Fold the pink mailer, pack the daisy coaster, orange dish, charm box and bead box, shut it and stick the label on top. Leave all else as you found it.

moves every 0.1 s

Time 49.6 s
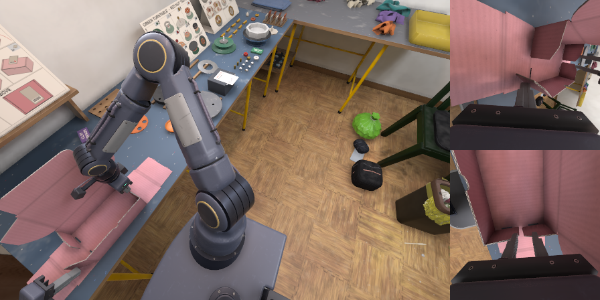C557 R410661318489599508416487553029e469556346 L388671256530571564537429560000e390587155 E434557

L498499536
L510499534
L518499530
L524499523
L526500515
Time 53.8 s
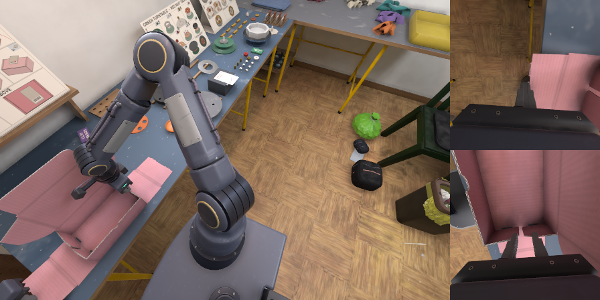C557 R410661318489599507416487553029e470556346 L362674236505600508552491585000e390563183 E434557

L508481512521500487500
L509482515523500486500
L510483516518500490500e500518472
L509486515510500495500e501508487
L502491504500500501500e503496498
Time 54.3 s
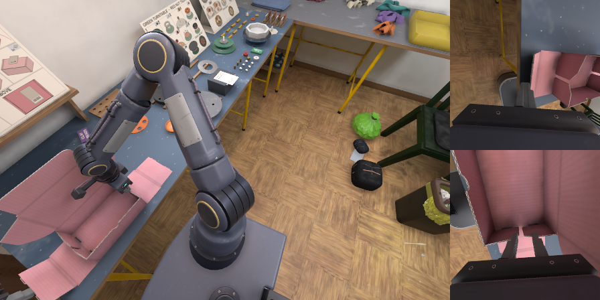C557 R410661318489599507416487553029e470556346 L365665242522591536548458577000e391570168 E434557

L494499490492500505500
L489513481485500509500
L488526479481500511500
L492529486483500510500
L496526494488500508500
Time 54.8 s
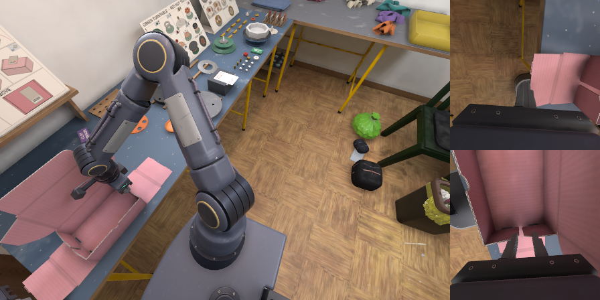C557 R410661318489599507416487553029e469556346 L361672235510598516552481584000e390565178 E434557

L502516502
L506508507499500501500
L506499508504500497500
L504493507509500495500
L504485506512500493500
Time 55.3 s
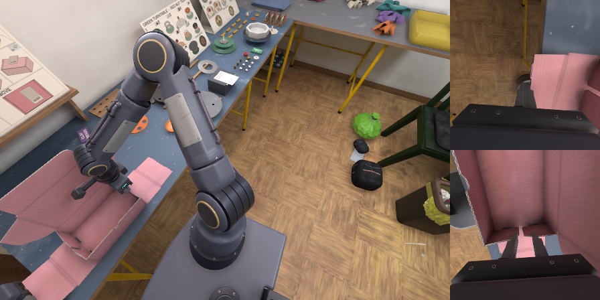C557 R410661318489599507416487553029e470556346 L362677236509599514552483584000e389567179 E434557

L504479507514500492500
L505474508514500492500
L506471509513500492500
L508467512511500493500e507501482
L510466516509500495500
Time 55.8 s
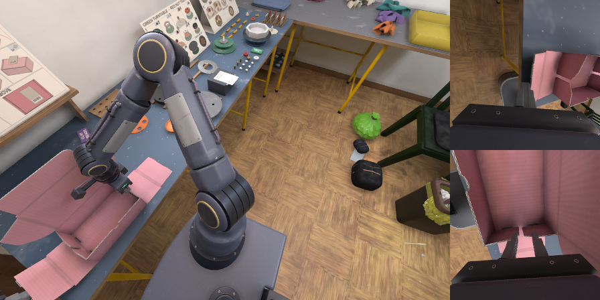C557 R410661318489599507416487553029e470556346 L364665240522591534548459578000e392569167 E434557

L512467520506500497500
L515470524503500498500
L518475528
L520479531501500499500
L521484534500500500500
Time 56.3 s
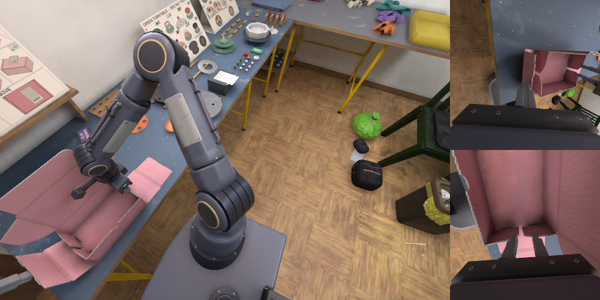C557 R410661318489599507416487553030e470556346 L372649253525588541546452574000e394563170 E434557

L522489534499500501500
L520495533497500502500e497493523
L518498529496500502500
L512500518
L505500507
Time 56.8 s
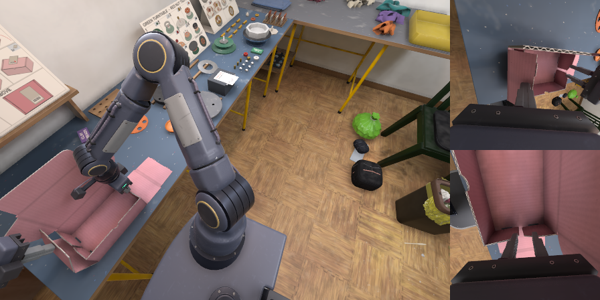C557 R410661318489599507416487553029e469556346 L380646267523590537547456576000e394559181 E434557

hold
hold
L500503498500500500522
L500505497500500500540
L501509499501500500540
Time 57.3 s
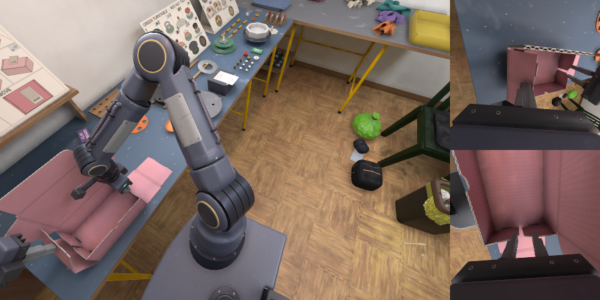C557 R410661318489599507416487553029e469556346 L380647267523590538547456576000e393559181 E434557

L503513502502500499540
L505517505503500498540
L506519508505500497540
L508518512506500496532
L510516514507500496507
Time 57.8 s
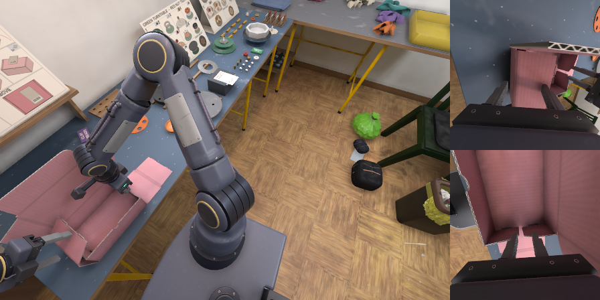C557 R410661318489599507416487553029e469556346 L383655270527586544545448573078e389566180 E434557

L509512513505500497500
L506509510501500500481
L499507511498498505500
L493507511496496510496
L492508509495495514500
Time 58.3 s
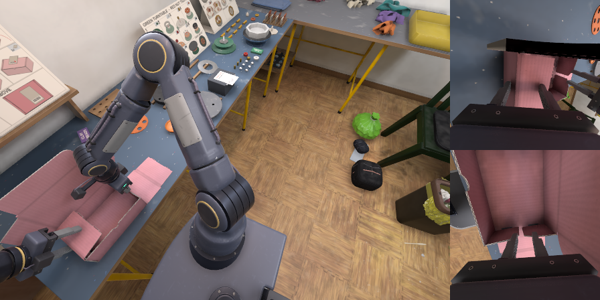C557 R410661318489599507416487553029e469556346 L384660276523586546545448573059e387568186 E434557

L494510505494495517495
L496513503492495519500
L496516504491495521493e528466558
L495515503491496521500e535469566
L496514504491497521490e542475573
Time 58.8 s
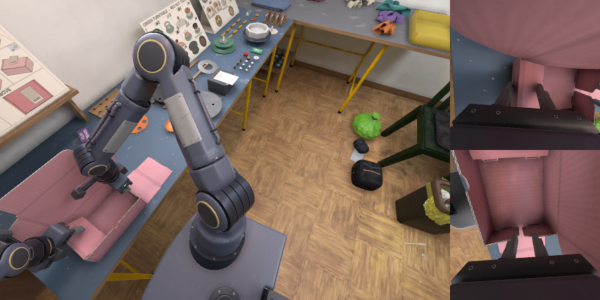C557 R410661318489599507416487553029e469556346 L381666277493593536551473582048e399551209 E434557

L495512503493497518500e546483572
L497512505496499514500e549492571
L497512503497500510500e560502574
L498511501498500509490e578515585
L497509499501499510481
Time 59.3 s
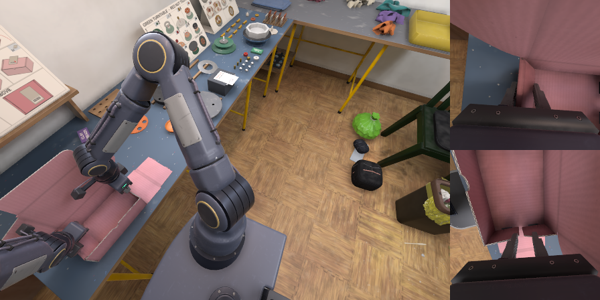C557 R410661318489599507416487553029e469556346 L378672277465590525552497585031e428548246 E434557

L499506500505500510469
L498504500507500507500
L498503499506500502500e513520518
L497503498507500497500
L497502498508500495500
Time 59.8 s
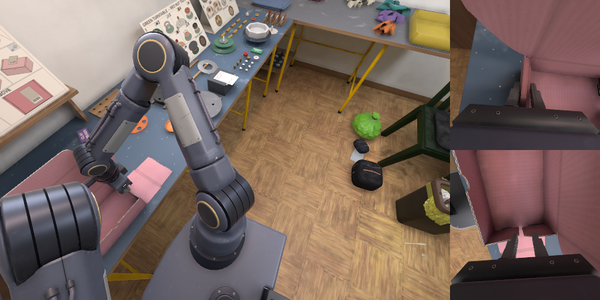C557 R409661318489599507416487553029e469556346 L377671276458584533552492585021e446559263 E434557

L498501498503500498500
L498501499497500502500
L498501499492500505500
L498500499490500506500
L498501499492500505500
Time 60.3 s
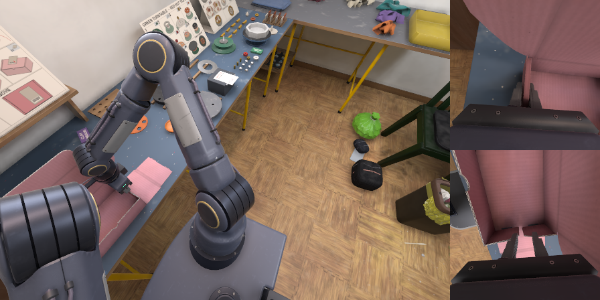C557 R409661318489599507416487553029e469556346 L376671275456585530553497585010e448558263 E434557

L499501500497500502500
L499501500
hold
L499501500500500500497e501504503
L499505500
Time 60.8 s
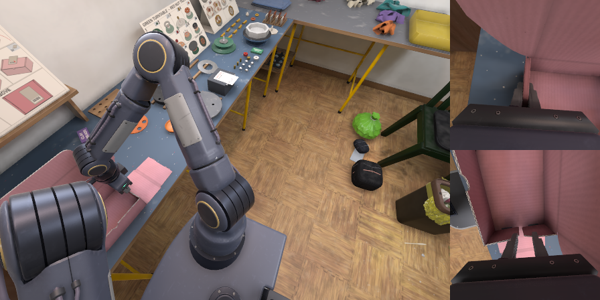C557 R410661318489599507416487553029e469556346 L376671275455585528553500585008e450559264 E434557

L499510501
L499514501
L499516501500499500507
L499518500499499500507
L500514500498499501500
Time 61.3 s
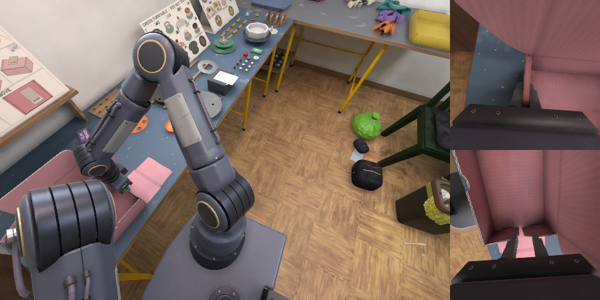C557 R409661318489599507416487553029e469556346 L376673275455585528553500585010e450563267 E434557

L500512500498499501500
L500513500498499502500
L499514500
L499515500498499503500
L499514500498499503507
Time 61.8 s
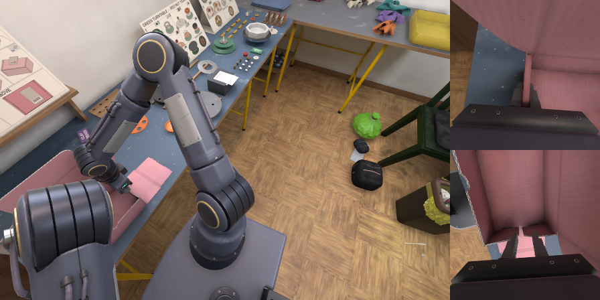C557 R409661318489599507416487553029e468556346 L376675275455585526553502585010e449563267 E434557

hold
hold
L499514500
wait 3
R506504499 L499510500501499501490
R507495500498500497470 L500507501503499500500
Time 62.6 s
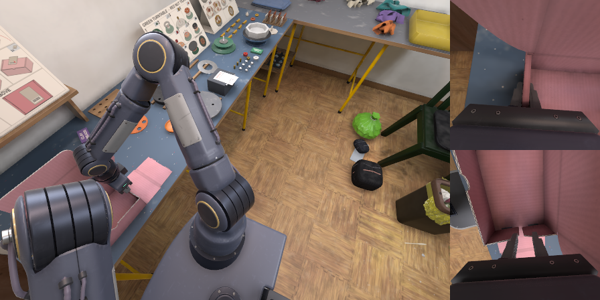C557 R409661318489599507416487553031e469556345 L376675275456586526553502585009e448562266 E434557

R510489507498501497500 L499506500
R513486515499504499500
R517487525499518500500
R521491532498534499500
R522496535497542499500
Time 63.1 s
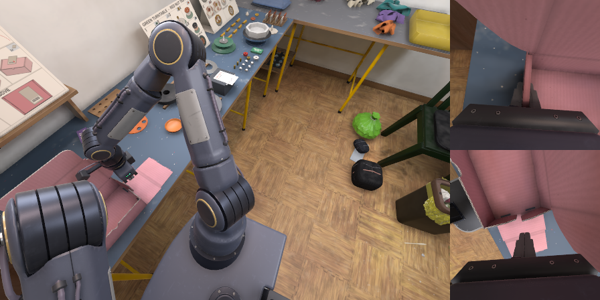C557 R417655327493600506431491572000e480550345 L376674274457586527553500585009e448561265 E434557

R523501535497544499500e521494501
R523505534497543499500
R522510534497544499500
R520516531497544499500
R518523527497543499500
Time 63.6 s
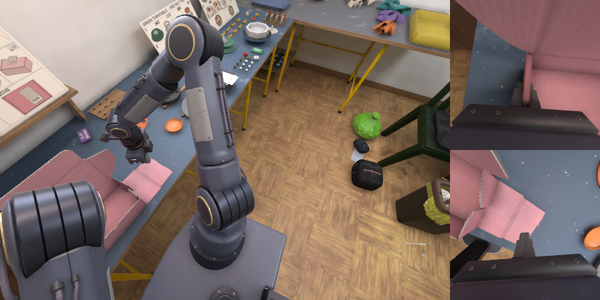C557 R427658343498600504494496600000e487548345 L376674274457586527553500585009e447561265 E434557

R516530523498543499500
R513533519498540499500
R509530513499525500500e492516513
R507524508
R503513504
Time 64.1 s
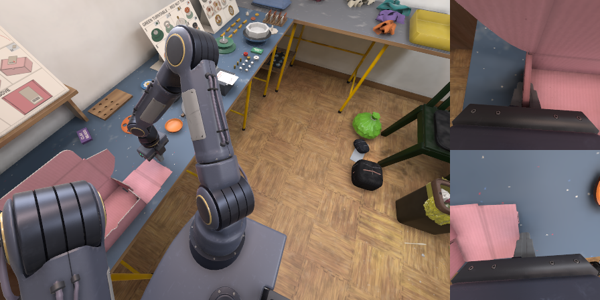C557 R434674354500600500553500585000e484555351 L376675274457586527553500585009e447561265 E434557

R501505501
hold
hold
hold
hold
R500499498
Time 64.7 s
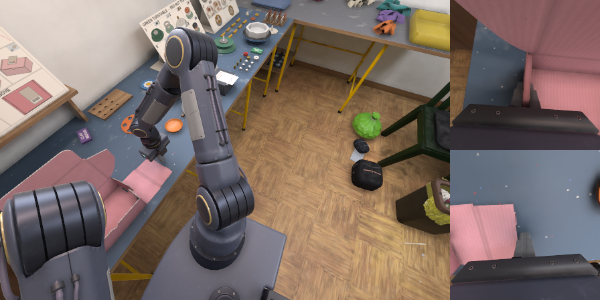C557 R434675355500600500552500585000e484556351 L376675274457586527553500585009e447561265 E434557

hold
R500499498
hold
hold
R499505498
R499511496
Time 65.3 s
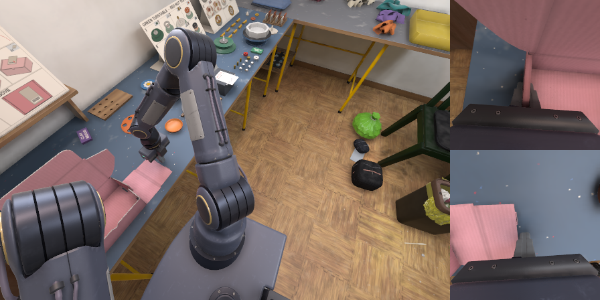C557 R434676354500600500552500585000e483556351 L376675274457586527553500585009e447561265 E434557

R499511496
R499507497
R497505494
R495504491
R495502490
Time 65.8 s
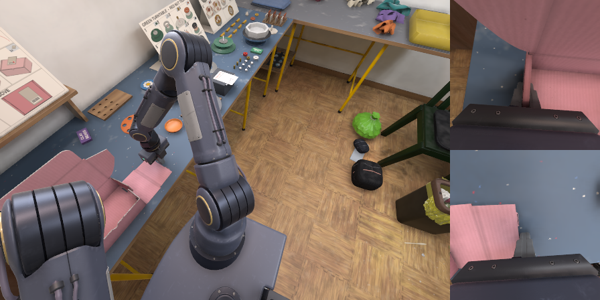C557 R433678353500600501552499585000e480557351 L376675274457586527553500585009e447561265 E434557

R496499491498500501500
R497494493495500502500
R497488494492500504500
R496483492488500508500
R495481490484500510500
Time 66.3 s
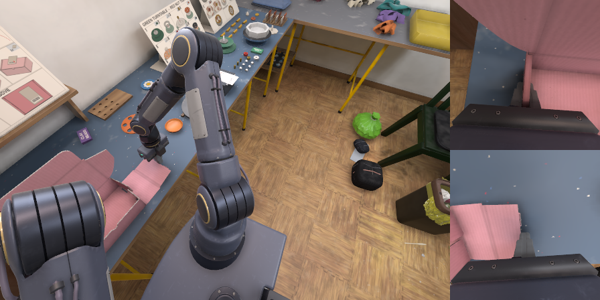C557 R432673351494599489552512584000e486557353 L376675274457586526553501585009e447561265 E434557

R494480487479500513500
R492481484477500514500
R490483482482499511500
R491486483490499506500
R498492494500500500500
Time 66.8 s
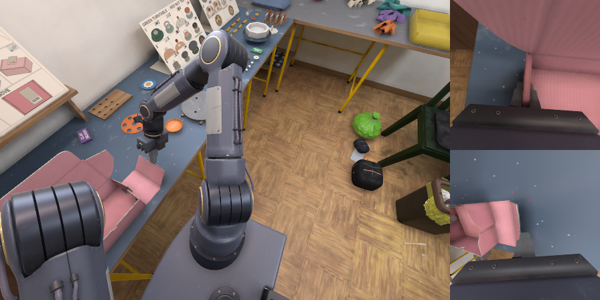C557 R429665346479591464548541578000e501561358 L375675273457586526553501585009e447561264 E434557

R506501509508500495500
R512515518515500491500e484492494
R513526520518500489500e475496495
R510530513517500490500e469500496
R504525506513499493500
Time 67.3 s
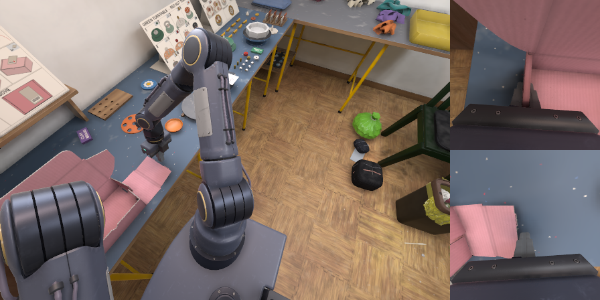C557 R434675354493599488552513584000e492559355 L376674274457586527553501585009e447561264 E434557

R499516497
R496507492501500500500
R496499491496501503500
R496493491491500505500
R497486494488500507500
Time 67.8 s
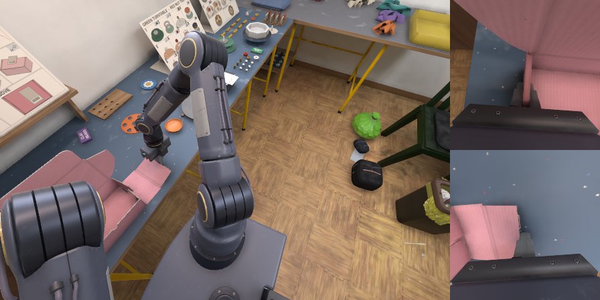C557 R433676351490598484551519584000e489560356 L376675274457586527553500585009e447561265 E434557

R496479493486500508500
R496473492486500509500
R494469490487500509500
R492467487489500507500
R490467483491500505500
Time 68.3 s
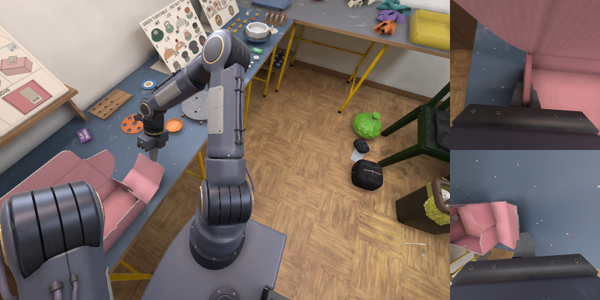C557 R430664347478591464548542577000e502561357 L376675274457586527553500585009e447561264 E434557

R488468479494500504500
R487471476497500502500e502490492
R484475471e496489492
R482479468
R480484466
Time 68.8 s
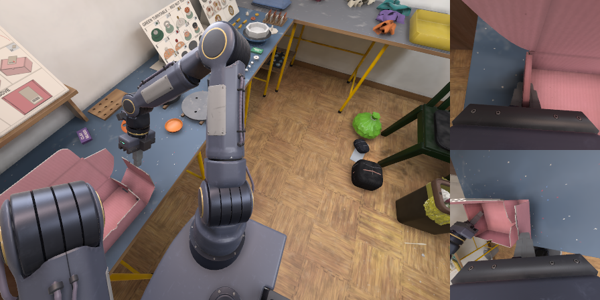C557 R421649333475588459546548575000e502555353 L376675274457586527553500584009e447561264 E434557

R480489465501500499500
R481495466503500498500
R483498470504500498500
R491500482
hold
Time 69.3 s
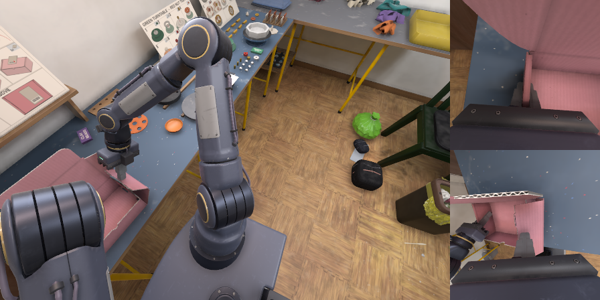C557 R414647320477590463547543577000e492551349 L376675274457586527554500584009e447561265 E434557

hold
hold
R501501500500500500522
R501503501500500500540
R500508499499500500540
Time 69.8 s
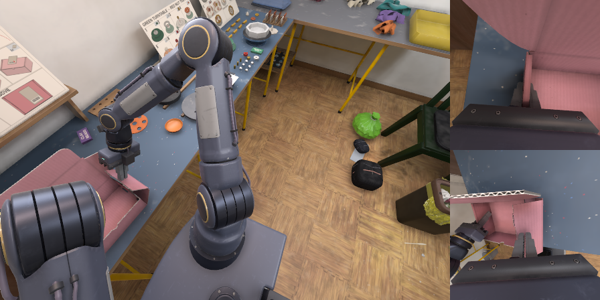C557 R414647321477590463547544576003e492552350 L376675274457586527554500584009e447561265 E434557

R499512496498499501540
R497516493497499502540
R496518491495500503540
R493518486493500504535
R492516484493500505510
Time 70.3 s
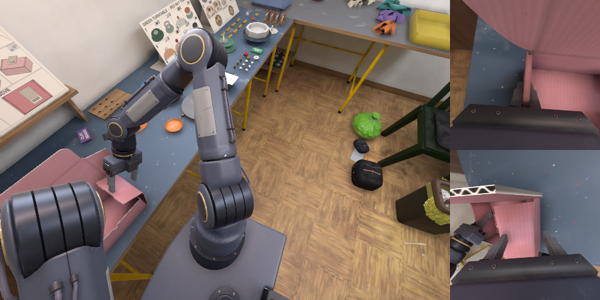C557 R412655317473586456545551573075e490559355 L376675274457586527554500584009e447561265 E434557

R493512486495500503500
R494509490499500501480
R491507495505502501500
R487507500511504501485
R489508502515505501500
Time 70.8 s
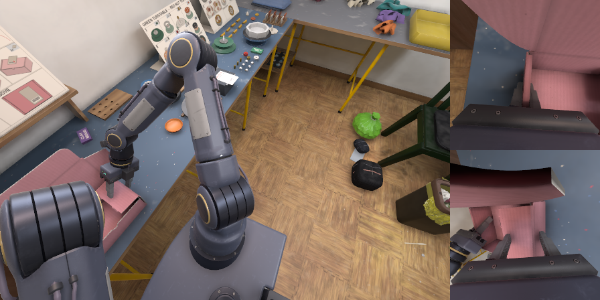C557 R406661314469587461545550574060e483561355 L376675274457586526553500585009e447561264 E434557

R493510503518505502495
R496511503519505502500e471472463
R496512502519505502500e466474456
R497511502518504501493e464476449
R498508502515503501500e466479446
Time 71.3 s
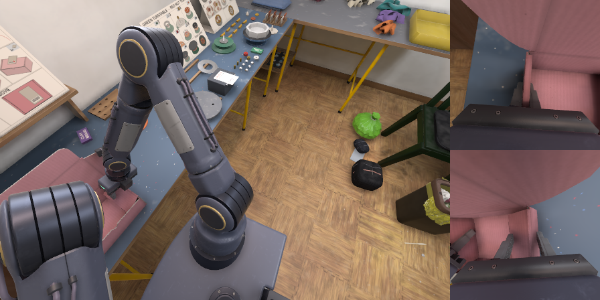C557 R404666316464593492550526582048e468547335 L376674274457586526553501585009e447561264 E434557

R498507501513502501497
R499509501512501500500
R498507501512501500500
R498503502508501500500
hold
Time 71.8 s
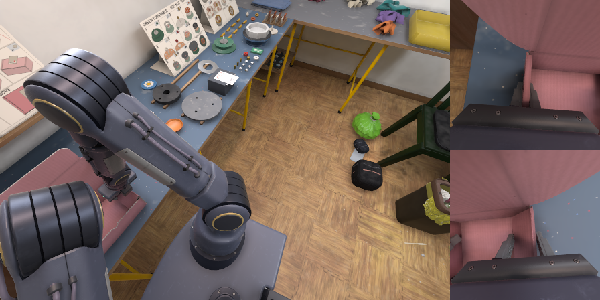C557 R404669317464593509552512585046e452542304 L376674274457586526552500585009e447561265 E434557

hold
R500500500500500500503
hold
Re499500501
Re499500501
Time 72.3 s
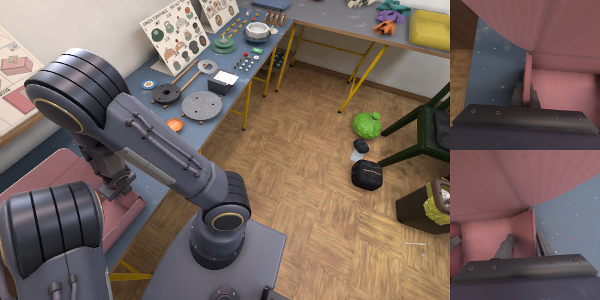C557 R403669317464593509552512585049e452542304 L376675274457586526553500585009e447561265 E434557

Re500500501
hold
Re500500501
Re499500501
Re499500501
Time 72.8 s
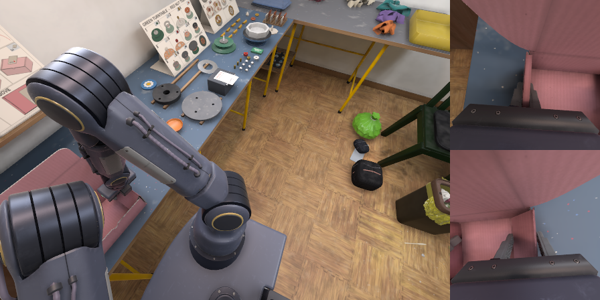C557 R403669317464593509552512585049e453542304 L376675274457586527553500585009e447561265 E434557

Re499500501
Re500500501
hold
Re499500501
R500502501504501501490e495502496
